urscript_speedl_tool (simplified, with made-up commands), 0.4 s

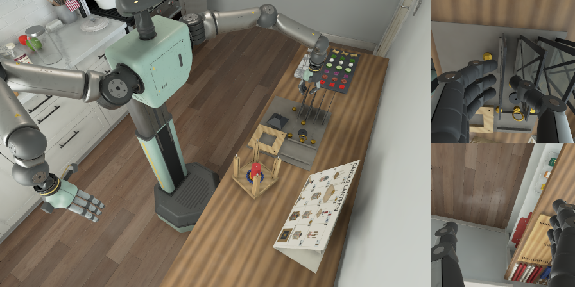R -492 764 337, 0 100 0, 99 0 -17, 126, tips 0 -75 145, 23 74 147, 0 74 147, -23 74 147. L 460 1017 1121, 0 100 1, 88 1 -48, 18, tips 0 18 145, 23 -17 146, 0 -17 147, -23 -17 146. Base. Camera 1188, -5 80 60, 100 6 0

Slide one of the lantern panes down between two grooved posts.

right: speedl(in_tool([0.000, -0.001, 0.000, 0.00, 0.00, 0.00]), a=5)
right: rq_move(0)
right: set_thumb([0.000, 0.000, 0.000])
right: set_index([0.000, 0.000, 0.000])
right: set_middle([0.000, 0.000, 0.000])
right: set_ring([0.000, 0.000, 0.000])
left: speedl(in_tool([0.000, -0.001, -0.001, 0.00, 0.00, 0.00]), a=5)
left: rq_move(228)
left: set_thumb([0.000, -0.012, 0.001])
left: set_index([0.000, 0.008, 0.000])
left: set_middle([0.000, 0.010, -0.001])
left: set_ring([0.000, 0.010, -0.001])
set_base([0.000, 0.000, 0.000])
